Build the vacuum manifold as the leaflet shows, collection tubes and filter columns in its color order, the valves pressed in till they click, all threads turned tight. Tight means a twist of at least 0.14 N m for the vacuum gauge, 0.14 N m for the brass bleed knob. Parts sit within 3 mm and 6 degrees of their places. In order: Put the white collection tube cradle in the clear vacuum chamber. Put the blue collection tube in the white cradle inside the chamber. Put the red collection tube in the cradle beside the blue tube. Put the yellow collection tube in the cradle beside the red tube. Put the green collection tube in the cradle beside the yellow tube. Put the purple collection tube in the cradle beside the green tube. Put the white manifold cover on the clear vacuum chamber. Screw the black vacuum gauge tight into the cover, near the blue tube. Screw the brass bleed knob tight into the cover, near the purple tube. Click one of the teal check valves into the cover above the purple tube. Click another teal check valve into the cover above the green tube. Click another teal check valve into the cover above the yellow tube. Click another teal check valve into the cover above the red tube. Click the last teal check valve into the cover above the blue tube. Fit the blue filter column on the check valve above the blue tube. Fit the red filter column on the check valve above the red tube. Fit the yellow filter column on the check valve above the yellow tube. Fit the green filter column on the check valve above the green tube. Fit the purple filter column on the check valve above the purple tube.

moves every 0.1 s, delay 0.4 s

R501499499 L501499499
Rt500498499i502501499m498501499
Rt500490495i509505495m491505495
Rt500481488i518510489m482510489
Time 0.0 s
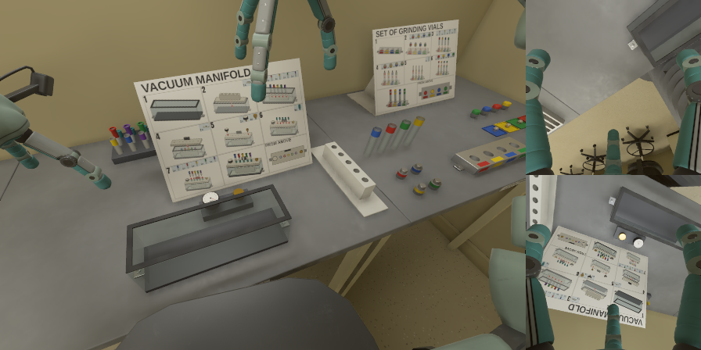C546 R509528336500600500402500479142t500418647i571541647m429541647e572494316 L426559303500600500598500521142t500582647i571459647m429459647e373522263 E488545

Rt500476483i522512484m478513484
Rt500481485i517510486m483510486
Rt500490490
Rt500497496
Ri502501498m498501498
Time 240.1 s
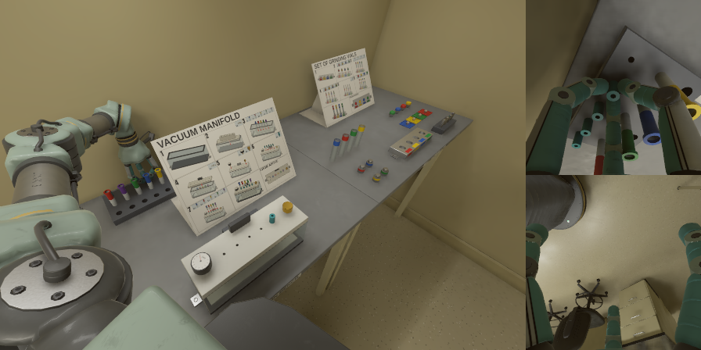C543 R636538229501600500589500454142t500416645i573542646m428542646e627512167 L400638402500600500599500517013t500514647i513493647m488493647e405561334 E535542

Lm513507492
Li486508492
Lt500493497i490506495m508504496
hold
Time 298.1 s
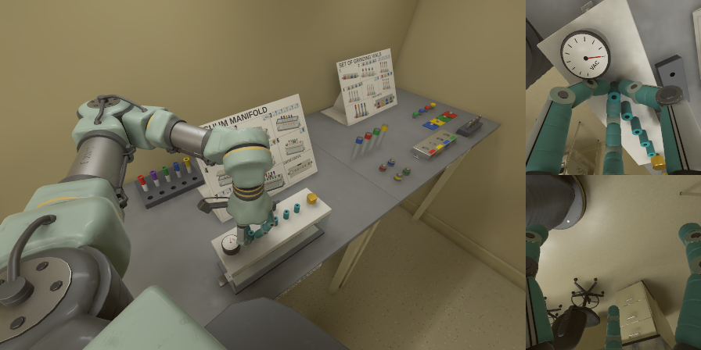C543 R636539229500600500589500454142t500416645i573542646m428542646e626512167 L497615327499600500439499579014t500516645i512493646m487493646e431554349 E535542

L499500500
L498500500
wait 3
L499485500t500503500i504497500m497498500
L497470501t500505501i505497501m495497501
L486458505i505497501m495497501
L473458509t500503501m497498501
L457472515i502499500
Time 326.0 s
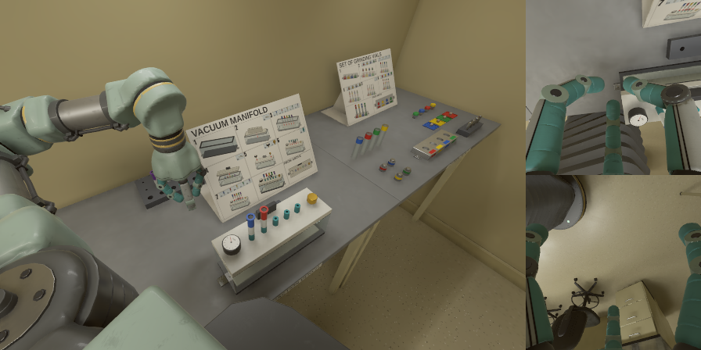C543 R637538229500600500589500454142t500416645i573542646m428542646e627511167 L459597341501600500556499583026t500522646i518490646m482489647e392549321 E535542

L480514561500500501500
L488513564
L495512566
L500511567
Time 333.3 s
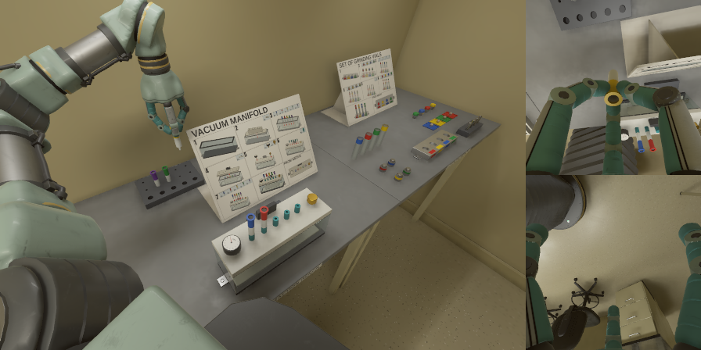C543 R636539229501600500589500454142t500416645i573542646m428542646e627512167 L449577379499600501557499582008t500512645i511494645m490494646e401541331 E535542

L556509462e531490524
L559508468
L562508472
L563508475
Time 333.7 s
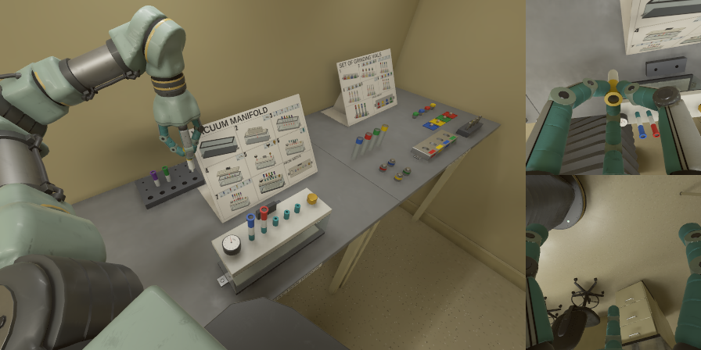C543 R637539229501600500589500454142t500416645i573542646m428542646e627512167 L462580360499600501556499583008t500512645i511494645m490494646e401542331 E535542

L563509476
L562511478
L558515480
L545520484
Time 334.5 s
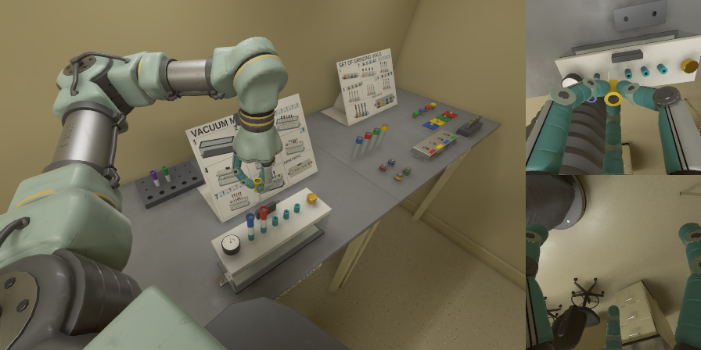C543 R636539229500600500589500454142t500416645i573542646m428542646e626511167 L504587340499600501556500583008t500512645i511494645m490494646e436537350 E535542

L498499499500500499500
hold
hold
hold
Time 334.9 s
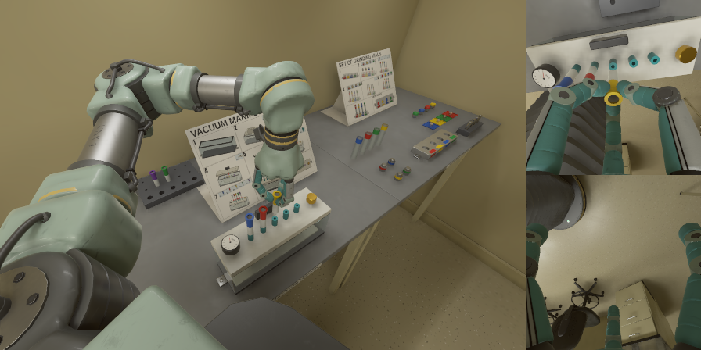C543 R636539229500600500589500454142t500416645i573542646m428542646e626511166 L512594337499600500556500583008t500512645i511494645m490494646e444541353 E535542

hold
hold
L497499500
L497499501
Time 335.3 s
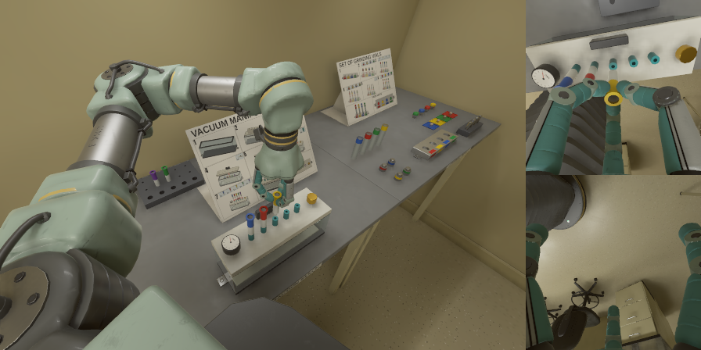C543 R636539229500600500589500454142t500416645i573542646m428542646e626511167 L512594337500600500556500583008t500512645i511494645m490494646e444541353 E535542

hold
hold
hold
L499504499500500499500
L499508499499500499500
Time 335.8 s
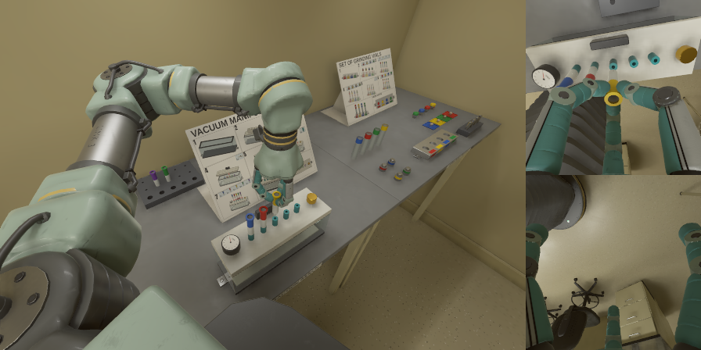C543 R636539229500600500589500454142t500416645i573542646m428542646e626511167 L512594337500600500556500583008t500512645i511494645m490494646e443541353 E535542

L499510499
L499509499
L499508499
L499507499
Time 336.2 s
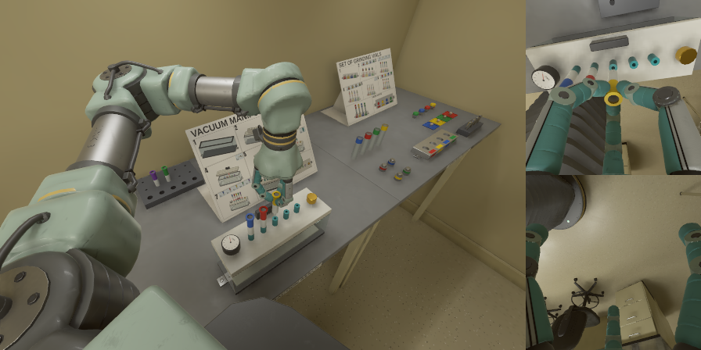C543 R636539229500600500589500454142t500416645i573542646m428542646e626511167 L512594338500600500556500583008t500512645i511494645m490494646e443541352 E535542

L499507499i478514485m522513484
L499506499
hold
L499501500
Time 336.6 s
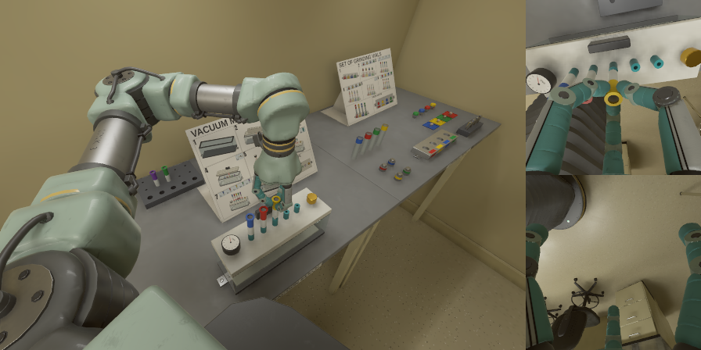C543 R636539229500600500589500454142t500416645i573542646m428542646e626511167 L512598337501600499556500583008t500512645i511494645m490494646e443544353 E535542

hold
Lt500483490i479513485m521513485
hold
Lt500487493i484510490m516510490
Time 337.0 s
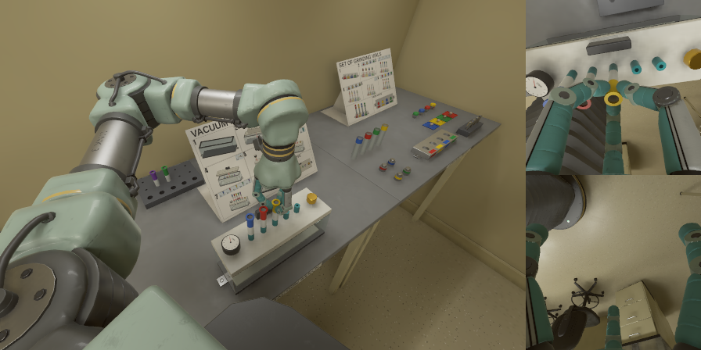C543 R636539229500600500589500454142t500416645i573542646m428542646e626511167 L512600337501600499556500583008t500512645i511494645m490494646e443545353 E535542

Lt500495498i494504497m506503497
Lt500501500i501500500m500499500
Lt500502500i502499500m498499500
Lt500503500i503499500m498498500
Lt500504500i503498500m497498500
Lt500506500i505497500m494496500
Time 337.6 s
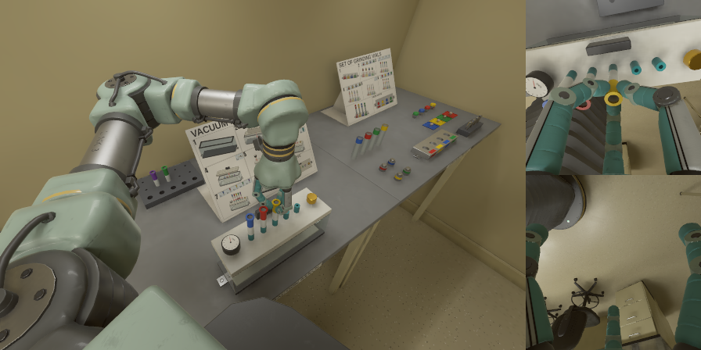C543 R636539229500600500589500454142t500416645i573542646m428542646e626511167 L512600338501600499556500583010t500513646i511493646m489494646e443545353 E535542

hold
Li503498501
Lt500501501i502499501
hold
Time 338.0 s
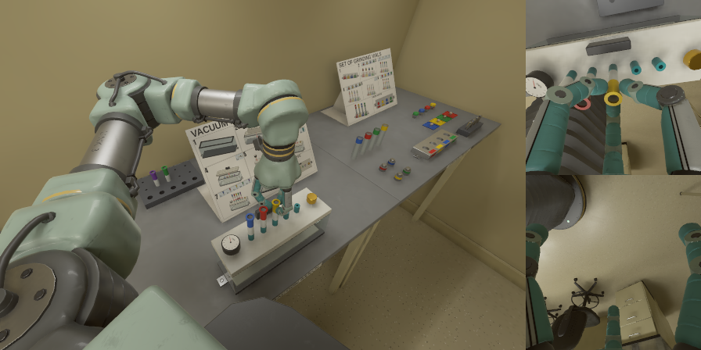C543 R636539229500600500589500454142t500416645i573542646m428542646e626511167 L512600338501600499556500583017t500517646i514492646m487492646e443545353 E535542

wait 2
L499485499
L496472499
L481469502
L462478505
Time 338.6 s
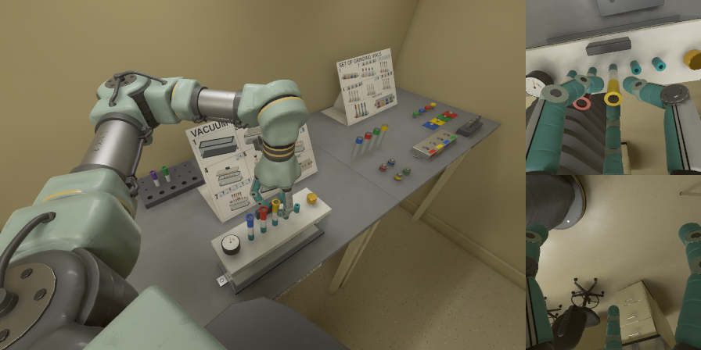C543 R636539229500600500589500454142t500416645i573542646m428542646e626511167 L512600338501600499556500583026t500521647i518489647m482489646e443545353 E535542

L445494508
L437506509
L434515509
L434517510500500500500
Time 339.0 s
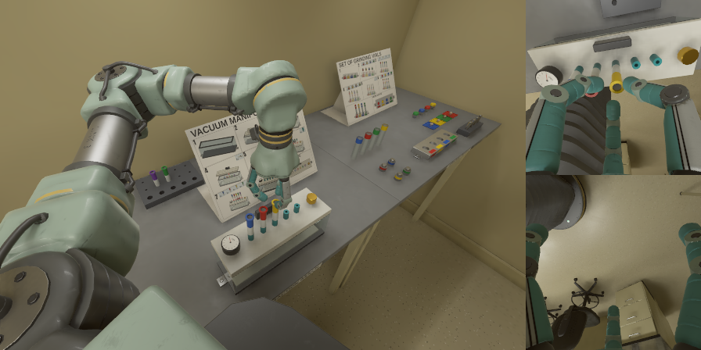C543 R636539229500600500589500454142t500416645i573542646m428542646e626511167 L509592338501600500556500583026t500521647i518489647m482489646e441541352 E535542

L435517513
L437517517
L440517523
L442517528
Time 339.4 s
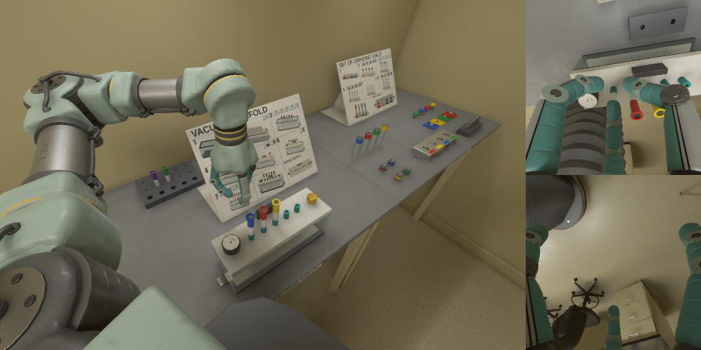C543 R636538229500600500589500454142t500416645i573542646m428542646e626511167 L488595341501600499556500583026t500521647i518489647m482489646e420543344 E535542

L445518534
L448518538501500502500
L451518542
L454518545
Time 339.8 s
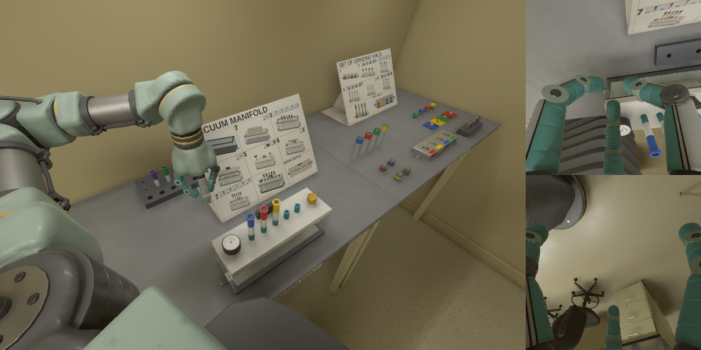C543 R636538229500600500589500454142t500416645i573542646m428542646e626511167 L466601349502600499556500583026t500521647i518489647m482489646e400548330 E535542

L456517548
L459517550
L461517551
L463517552
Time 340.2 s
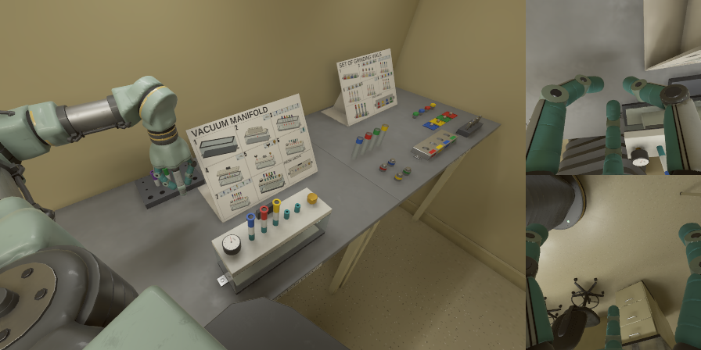C543 R637538229500600500589500454142t500416645i573542646m428542646e627511167 L448608363500600499556500583026t500521647i518489647m482489646e391550321 E535542

L465516554
Re500499501 L468515553e528500528
L474512546
L480508536
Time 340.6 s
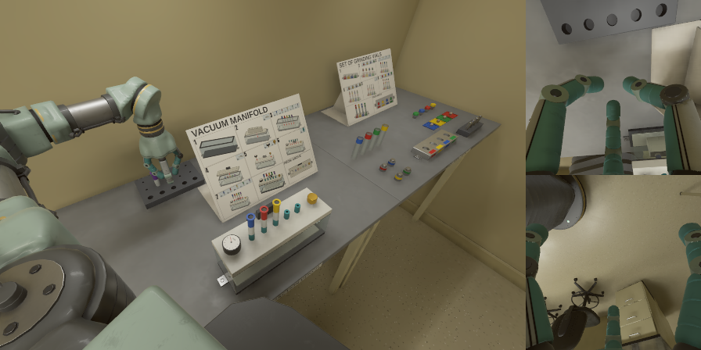C543 R637538229501600500589500454142t500416645i573542646m428542646e627511167 L433615381500600499556501583026t500521647i518489647m482489646e392550322 E535542

L489504521
hold
hold
L501498499
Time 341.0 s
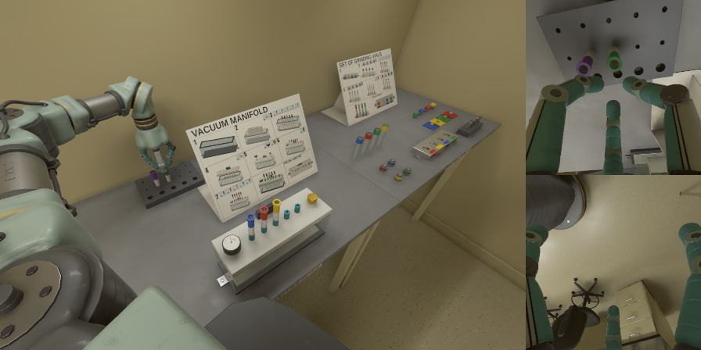C543 R637538229501600500589500454142t500416645i573542646m428542646e627511166 L421621399500600499556501583026t500521647i518489647m482489646e401551331 E535542

hold
hold
hold
hold
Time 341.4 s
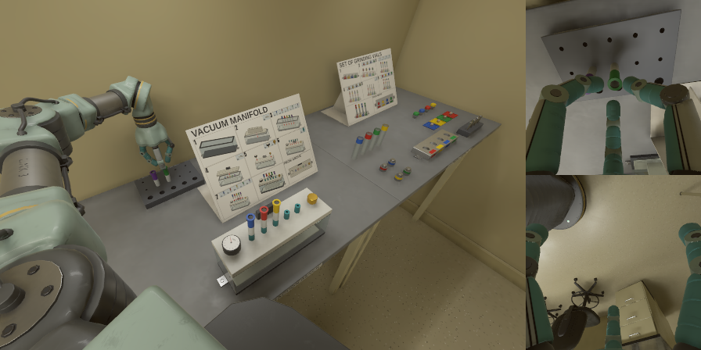C543 R636538229501600500589500454142t500416645i573542646m428542646e626511166 L419622402500600500556500583026t500521647i518489647m482489646e405551334 E535542

hold
hold
hold
L501498498
L501497498
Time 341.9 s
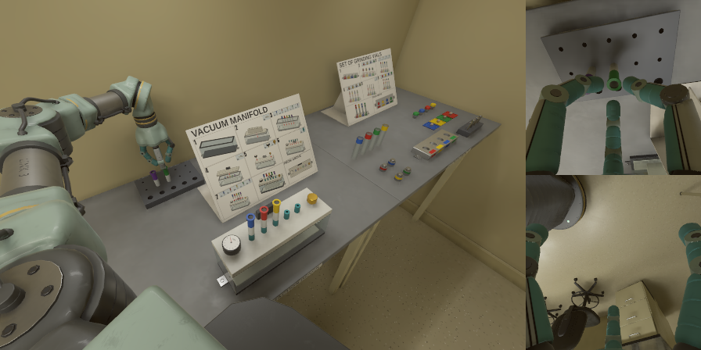C543 R636538229501600500589500454142t500416645i573542646m428542646e626511167 L420622403500600500556500583026t500521647i518489647m482489646e405551334 E535542

hold
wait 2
L501503499
L501508499
L501514499
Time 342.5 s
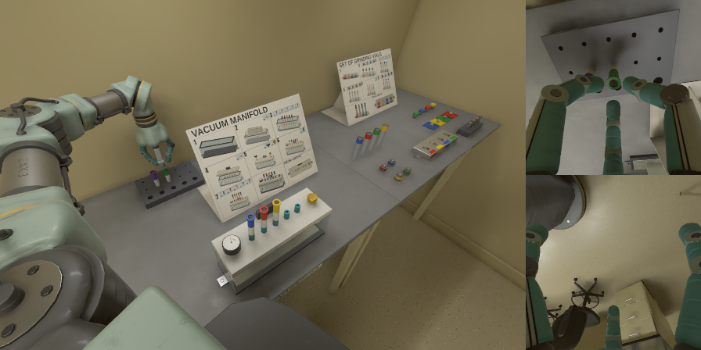C543 R636538229501600500589500454142t500416645i573542646m428542646e626511166 L420621403500600500556500583026t500521647i518489647m482489646e405551334 E535542

L500516499
L500515498
L500511498
L500506499
hold
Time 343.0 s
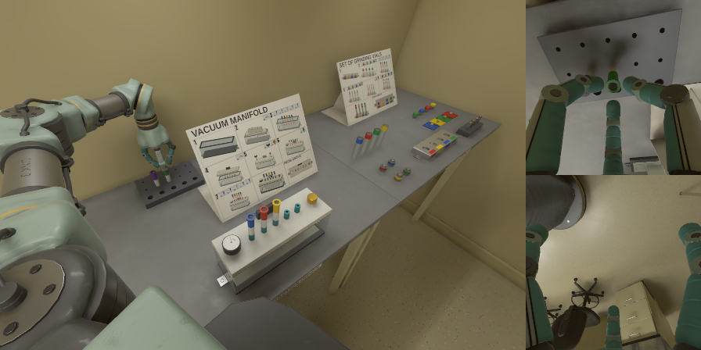C543 R636538229501600500589500454142t500416645i573542646m428542646e626511167 L420624403500600500556500583026t500521647i518489647m482489646e405552335 E535542

hold
Lt500495500i496502500m503502501
hold
Lt500494500i495503500m504502500
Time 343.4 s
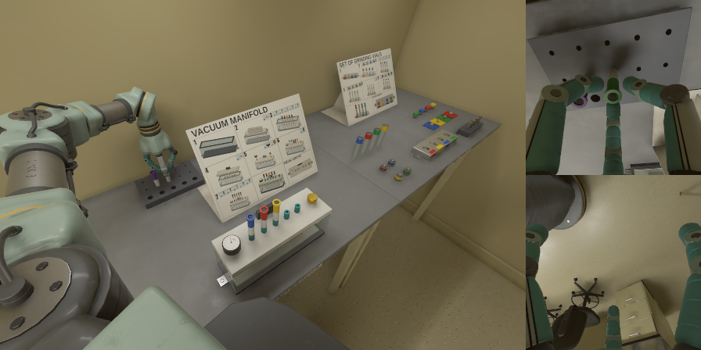C543 R636538229501600500589500454142t500416645i573542646m428542646e626511166 L420629402500600500556500583026t500521647i518489647m482489646e406554335 E535542

Lt500495500i495503500m505503500
Lt500496499i496503498m505503498
Lt500488494i486508492m515509492
Lt500497498i496502498m504502498
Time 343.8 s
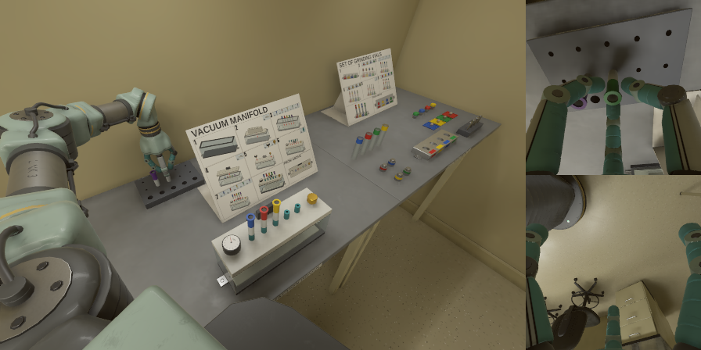C543 R636538229501600500589500454142t500416645i573542646m428542646e626511166 L420629403500600500556500583021t500518647i516491647m483490647e406554335 E535542

Lt500491496i490506495m510506495
Lt500486493i482510490m517510490
Lt500482490i478513485m522513485
Lt500483491i479512486m521512486
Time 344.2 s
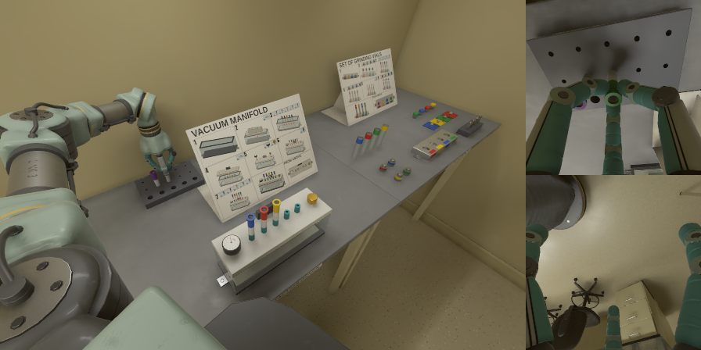C543 R636538229501600500589500454142t500416645i573542646m428542646e626511166 L420629403500600500556500583011t500513646i512493646m488493646e406554335 E535542

Lt500485492i481511488m519510488
Lt500486493i483510489m518509489
Lt500487493i484510490m516509490
Lt500488494i485509491m515509491
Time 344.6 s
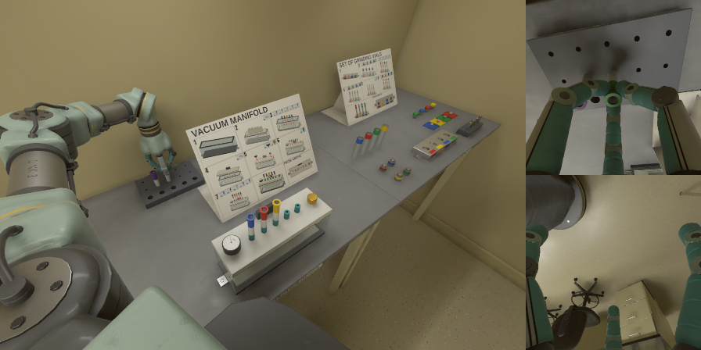C543 R636538229501600500589500454142t500416645i573542646m428542646e626511166 L420629403500600500556500583009t500512646i510494646m489494646e406554335 E535542

Lt500489494i486509491m514508491
L500496498i487508492m514507492
L500485498t500490495m513507493
L501471496
L506456489
L513450479i488508493
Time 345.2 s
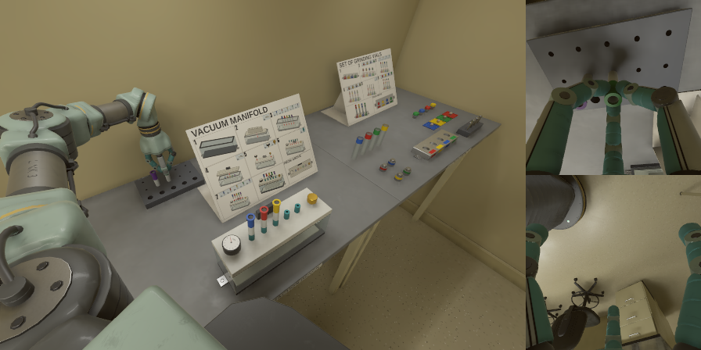C543 R636538229501600500589500454142t500416645i573542646m428542646e626511166 L420629403500600500556500583009t500512646i511494646m489494646e406554335 E535542

L522455467
L529465456
L533475450t500491495i488507493m512507493
L535479447
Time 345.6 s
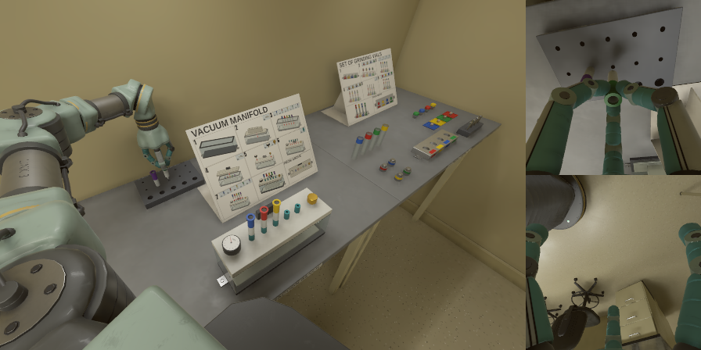C543 R636538229501600500589500454142t500416645i573542646m428542646e626511166 L421621401500600500556500583009t500512646i511494646m488493646e404551333 E535542

L536481447i489507493
L537481447i488507493
L539481449499499499500t500489495i487508492m513507492
L542481451m514507492
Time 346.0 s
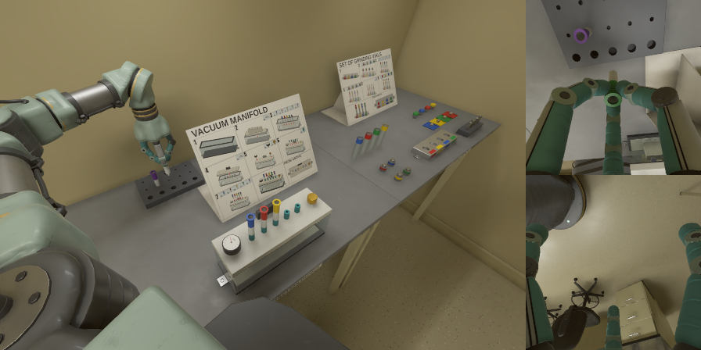C543 R636538229501600500589500454142t500416645i573542646m428542646e626511167 L430608388500600501556500583009t500512646i511494646m488493646e396549326 E535542

L546481455i486509492
L549481459t500489494
L553481464t500490495i487508493m513507493
L555480469i488507493m512507493e532486531
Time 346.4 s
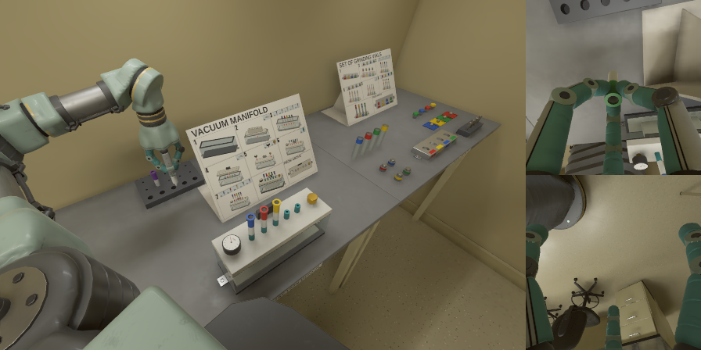C543 R637538229501600500589500454142t500416645i573542646m428542646e626511167 L443602370500600501556500583009t500512646i511494646m488494646e392549321 E535542

L557480474t500491495m511506494e540482535
L559480478i489507493m510506494e545480536
L560481483t500492496i489507494
L561481487
